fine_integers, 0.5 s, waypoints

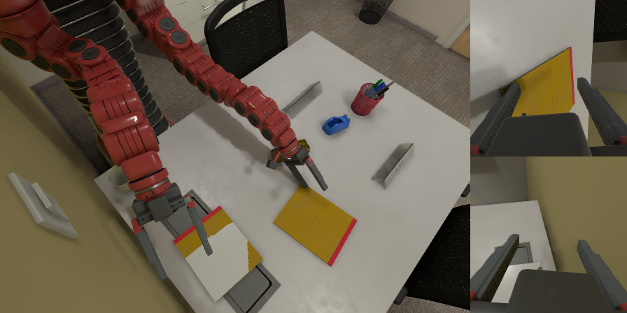R 863 -232 308, 79 -24 -57, -28 -96 1, 80. L 925 206 53, 82 4 -57, 57 2 82, 78. Camera 958 -224 825, -32 36 -88, 69 72 4
86337,-23158,30818,26384,-3709,13827,8000,92505,20558,5275,16119,16823,8793,7831

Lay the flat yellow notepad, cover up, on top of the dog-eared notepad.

86391,-23130,30778,26386,-3703,13816,8000,89899,20550,4435,16660,17531,8162,8000
